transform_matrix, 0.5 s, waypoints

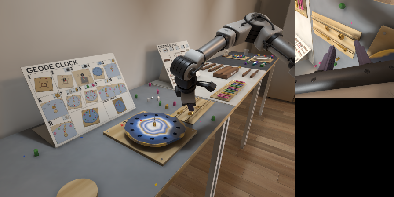R 648 150 109, 23 -59 -78, -57 56 -60, 44. Base. Camera 203 750 426, 71 -59 -38, -63 -77 1
matrix: -0.788 -0.570 0.234 0.648 -0.582 0.564 -0.586 0.150 0.202 -0.598 -0.776 0.109; gripper: 0.044
base: 0.000 0.000 0.000

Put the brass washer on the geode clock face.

matrix: -0.889 -0.367 -0.272 0.700 -0.307 0.921 -0.239 0.041 0.339 -0.129 -0.932 0.101
